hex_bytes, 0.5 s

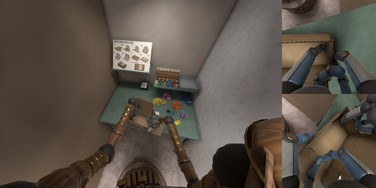R 65 927 453, -58 75 32, 38 -10 92, 136, tips 0 -79 178, -13 0 156, 0 77 178, -45 0 177. L -96 940 538, -8 99 11, -94 -4 -33, 0, tips 0 15 181, 33 13 187, 0 27 104, -13 4 180. Base. Head -8 47. Camera 973, 0 74 68, 100 0 0

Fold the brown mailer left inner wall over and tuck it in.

7FC80A80880080080061C8008008008008008008008008008008008007D881175B84C8497FFFFF8008008008008008008008117E9800800800800800800800800
